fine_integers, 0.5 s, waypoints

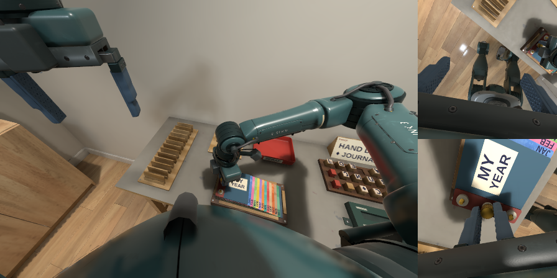R 332 -94 83, 0 0 -100, -99 -16 0, 20. L 321 145 399, 0 0 -100, 0 -100 0, 110. Base. Head -8 47. Camera 108 -12 532, 68 -10 -73, -14 -99 0
33222,-9394,8339,23883,-20378,26,1976,32124,14458,39949,31403,17,-11,11000,0,0,0,-1404,8126

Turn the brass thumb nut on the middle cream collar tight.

33236,-9377,8338,25180,-18751,31,2716,32137,14479,39958,31398,17,-8,11000,-3,14,0,-1404,8126
